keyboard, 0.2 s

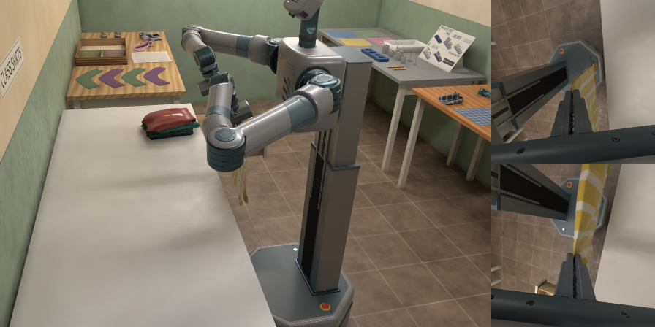R -49 749 1759, 34 94 5, -91 35 -23, 3. L 25 752 1469, 32 94 12, -91 34 -22, 3. Base. Camera 1805, 2 49 87, 100 -4 0

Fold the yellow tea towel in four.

R> x3 L> z3
